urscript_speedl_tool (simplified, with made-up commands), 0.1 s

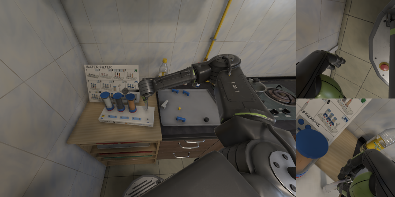R -16 463 445, 5 100 4, -4 -3 100, 6, tips 16 36 124, 24 54 124, 4 60 125, -10 43 56, -22 42 50. L -235 953 -185, 54 61 -59, 69 -71 -10, 96, tips 15 12 123, 21 -106 124, 4 -106 125, -13 -107 122, -28 -104 102. Base. Head -25 45. Camera 1440, 0 71 71, 100 0 0

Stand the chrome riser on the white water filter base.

right: speedl(in_tool([0.003, 0.000, 0.022, 0.00, 0.00, 0.00]), a=5)
right: rq_move(255)
right: set_thumb([0.000, 0.000, 0.000])
right: set_index([0.000, 0.000, 0.000])
right: set_middle([0.000, 0.000, 0.000])
right: set_ring([0.000, 0.000, 0.000])
right: set_little([0.000, 0.000, 0.000])
left: speedl(in_tool([0.000, 0.000, 0.000, 0.00, 0.00, 0.00]), a=5)
left: rq_move(0)
left: set_thumb([0.000, 0.000, 0.000])
left: set_index([0.000, 0.000, 0.000])
left: set_middle([0.000, 0.000, 0.000])
left: set_ring([0.000, 0.000, 0.000])
left: set_little([0.000, 0.000, 0.000])
set_base([0.000, 0.000, 0.00])
set_head([0.00, 0.00])
